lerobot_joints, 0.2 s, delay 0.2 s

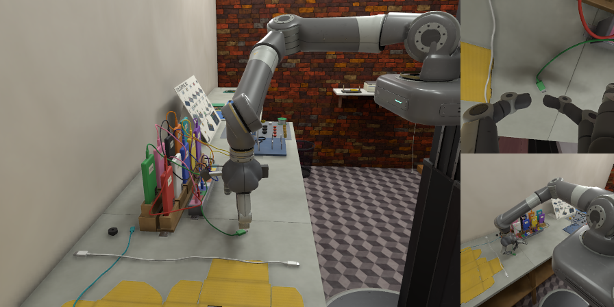R joints 33 87 65 105 109 -82 3, 550 129 854, 0 -7 -100, 6 -100 7, 19, tips 0 -23 158, 30 125 157, 0 20 160, -30 125 157. Torso joints 909. Base. Camera 583 951 1338, 0 -94 -34, -100 1 -1
{"j1.pos": 32.6, "j2.pos": 87.1, "j3.pos": 65.1, "j4.pos": 104.8, "j5.pos": 108.6, "j6.pos": -81.8, "j7.pos": 2.9, "grip.pos": 13, "thumb_x.pos": 0.0, "thumb_y.pos": -22.5, "thumb_z.pos": 158.2, "index_x.pos": 30.3, "index_y.pos": 124.9, "index_z.pos": 156.9, "middle_x.pos": 0.0, "middle_y.pos": 20.1, "middle_z.pos": 160.3, "ring_x.pos": -30.3, "ring_y.pos": 125.0, "ring_z.pos": 156.6, "t1.pos": 908.9, "forward.pos": 0.0, "left.pos": 0.0, "turn_left.pos": 0.0}

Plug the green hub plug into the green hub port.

{"j1.pos": 33.3, "j2.pos": 88.2, "j3.pos": 65.3, "j4.pos": 104.2, "j5.pos": 106.7, "j6.pos": -81.6, "j7.pos": -6.5, "grip.pos": 13, "thumb_x.pos": 0.0, "thumb_y.pos": -22.4, "thumb_z.pos": 158.0, "index_x.pos": 30.3, "index_y.pos": 124.9, "index_z.pos": 156.9, "middle_x.pos": 0.0, "middle_y.pos": 20.0, "middle_z.pos": 160.2, "ring_x.pos": -30.3, "ring_y.pos": 125.0, "ring_z.pos": 156.6, "t1.pos": 909.4, "forward.pos": 0.0, "left.pos": 0.0, "turn_left.pos": 0.0}
